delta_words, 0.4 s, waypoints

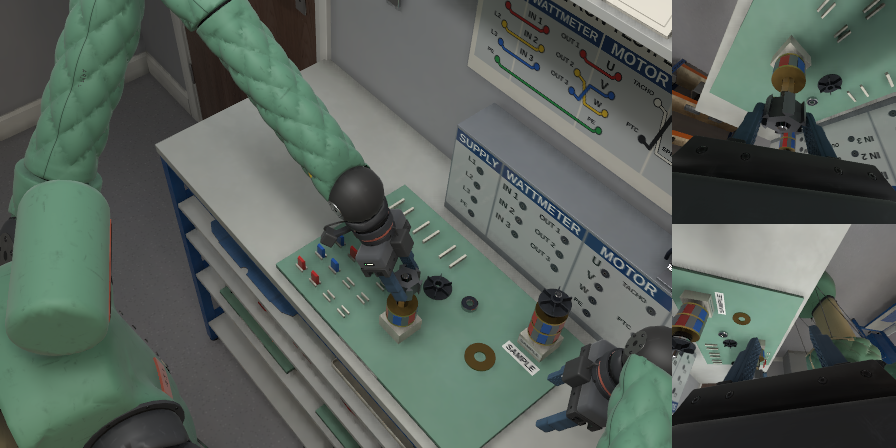R 311 1035 493, -42 89 17, -38 0 -93, 68. L 114 1084 740, 42 89 -17, 37 0 93, 53. Camera 1246, 0 78 62, 100 0 0

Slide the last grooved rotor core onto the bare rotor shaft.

R left 1 up 1 tipaway 0 L left 1 down 15 tipaway 0 close 10
